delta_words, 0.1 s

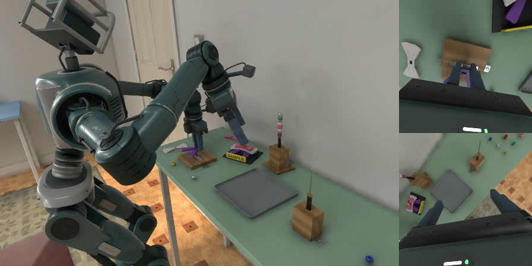R 84 285 662, 41 91 -3, -8 0 -100, 110. L -45 499 1023, 5 100 4, 51 1 -86, 21. Base. Camera 1337, -3 39 92, 100 8 0

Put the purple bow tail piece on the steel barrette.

L down 5 close 21 B500500500
